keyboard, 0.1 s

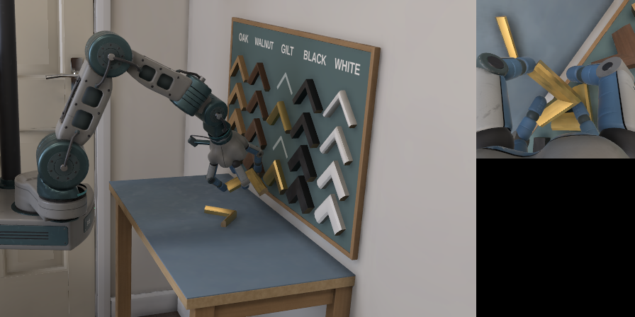R 32 531 1721, 33 81 49, 85 -48 21, 84, tips 0 -51 157, 34 0 154, 0 53 158, -33 0 154. Base. Camera 641, 1 27 96, 100 -5 0

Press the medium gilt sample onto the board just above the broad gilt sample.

> d2 r5 w3 i2 e2 l2 x14
